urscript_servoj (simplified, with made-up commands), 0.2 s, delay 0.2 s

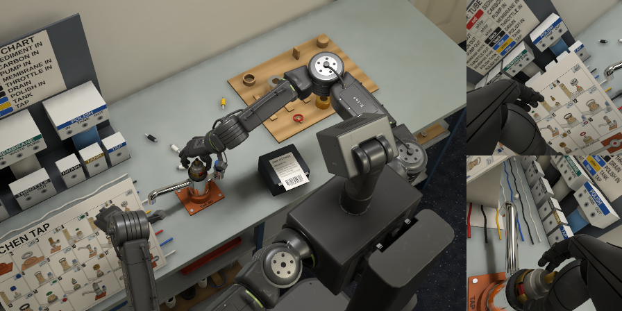R joints 97 12 -101 100 62 -59 63, 492 110 166, 0 0 -100, 81 59 0, 45, tips 12 10 105, 20 68 105, 5 68 106, -9 34 55, -18 34 49. L joints -67 80 94 125 86 -81 25, 394 410 301, 0 0 -100, -100 0 0, 81, tips 13 10 103, 18 -89 104, 3 -90 105, -11 -90 102, -24 -88 86. Torso joints 701. Base. Camera -263 628 1597, 42 -36 -83, -65 -76 1
right: servoj([1.7000, 0.2021, -1.7657, 1.7414, 1.0840, -1.0216, 1.1047])
right: rq_move(113)
right: set_thumb([0.012, 0.010, 0.105])
right: set_index([0.020, 0.068, 0.105])
right: set_middle([0.005, 0.068, 0.106])
right: set_ring([-0.009, 0.034, 0.055])
right: set_little([-0.018, 0.034, 0.049])
left: servoj([-1.1693, 1.4028, 1.6430, 2.1730, 1.5089, -1.4082, 0.4401])
left: rq_move(0)
left: set_thumb([0.013, 0.010, 0.103])
left: set_index([0.018, -0.089, 0.104])
left: set_middle([0.003, -0.090, 0.105])
left: set_ring([-0.011, -0.090, 0.102])
left: set_little([-0.024, -0.088, 0.086])
set_torso([0.701])
set_base([0.000, 0.000, 0.0000])

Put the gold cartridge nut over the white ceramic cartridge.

right: servoj([1.7354, 0.2083, -1.7336, 1.7451, 1.1362, -1.0475, 1.0788])
right: rq_move(115)
right: set_thumb([0.013, 0.011, 0.105])
right: set_index([0.020, 0.067, 0.105])
right: set_middle([0.005, 0.067, 0.106])
right: set_ring([-0.009, 0.034, 0.056])
right: set_little([-0.018, 0.033, 0.050])
